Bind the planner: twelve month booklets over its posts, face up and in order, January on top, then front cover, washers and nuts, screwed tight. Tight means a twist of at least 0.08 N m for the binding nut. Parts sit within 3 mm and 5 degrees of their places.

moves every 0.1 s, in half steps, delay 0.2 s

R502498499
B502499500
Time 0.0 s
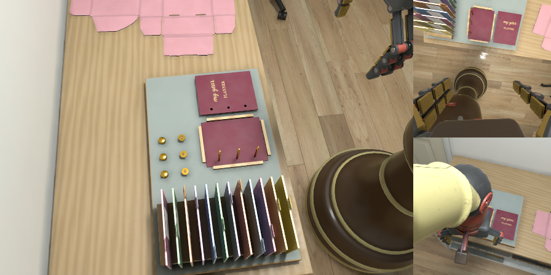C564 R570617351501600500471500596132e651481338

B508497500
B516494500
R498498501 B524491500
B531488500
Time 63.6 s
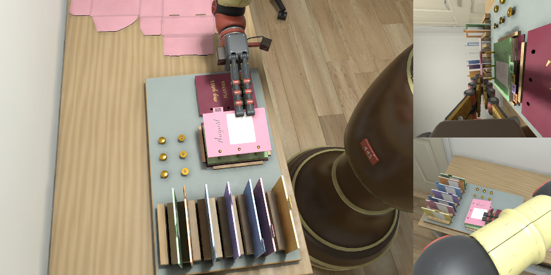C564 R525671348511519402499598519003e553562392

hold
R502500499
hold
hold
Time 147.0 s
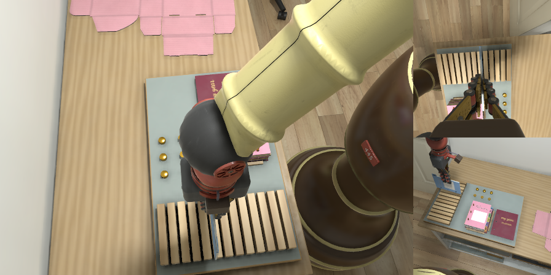C564 R505647287505600495400505495003e572503315

R514504544483524475500
R516502543484524476500
R514502544482524477500
R514502544482524477500
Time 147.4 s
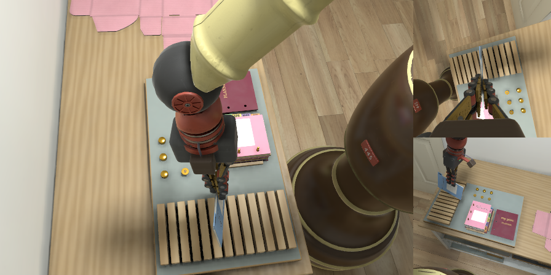C564 R507646296521596480403523512003e567506325

R514506544482524477500
R513506542483524479500
R513506542483524479500
R515504541482524477500
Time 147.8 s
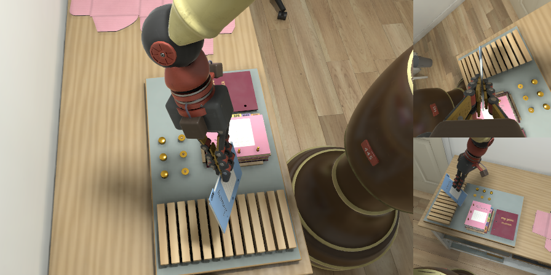C564 R510647306531588463412541524003e561511335

R515506541482524477500
R512508540484524476500
R512508540484524476500
R514508540483524479500
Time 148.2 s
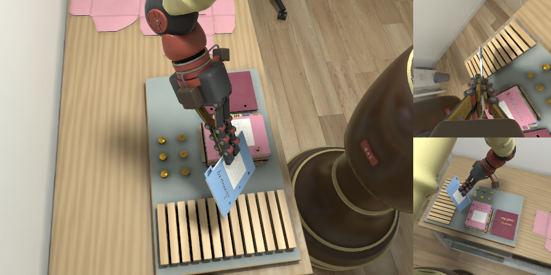C564 R512649315536576445426559533003e556518346

R514508540483526479500
R514508540482524477500
R514510540482524477500
R514510540483524479500
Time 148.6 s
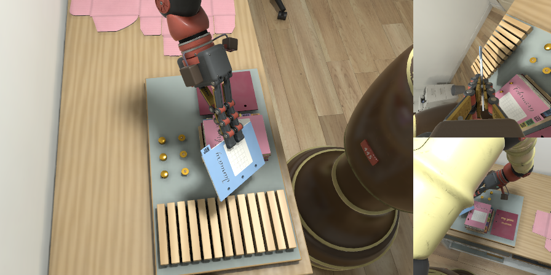C564 R515651324536561430444574536003e552526359

R512510538483524479500
R514512540482524477500
R514512540484524476500
R512512540483524479500
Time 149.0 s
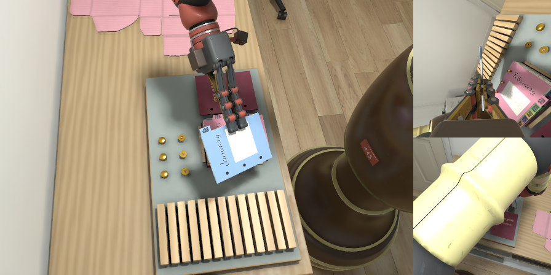C564 R517654333531545416463587534003e551536371

R512512538483524479500
R513516538482524477500
R512524538484524478500
R509532533486520482500
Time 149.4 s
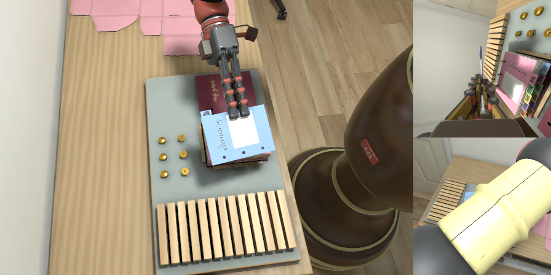C564 R519657342521529407485595526003e552547384

R508538518491512489500
R504538505
R503522497
R503506497
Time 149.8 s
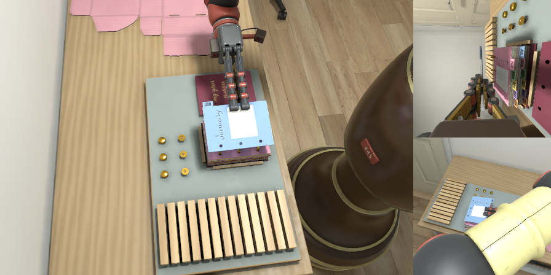C564 R521664348512519403498598519003e552557390

hold
hold
hold
hold
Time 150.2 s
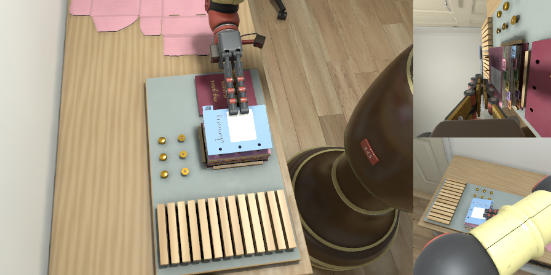C564 R521668347512519403499598519003e552559391

hold
R503496497
hold
hold
hold
